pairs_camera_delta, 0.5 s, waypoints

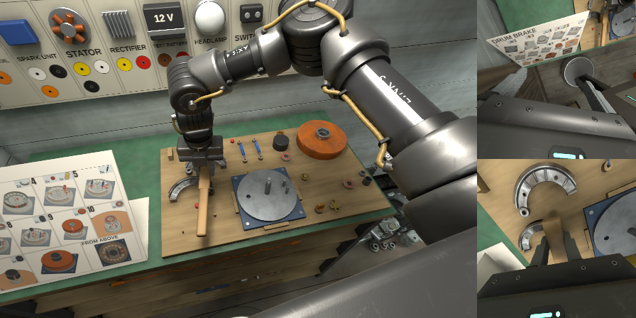R -94 34 660, 1 63 77, 100 -4 2, 29. L -426 -10 181, 9 47 88, 96 18 -20, 110. Base. Head -18 50. Camera 630, 0 -64 -77

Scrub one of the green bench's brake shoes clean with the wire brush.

R: position x=+0 y=+8 z=+10 rotation rx=-0.5 ry=-0.3 rz=+0.4 grip=-29 | L: position x=+0 y=+0 z=+0 | base forward=+0 left=+0 turn_left=+0.0
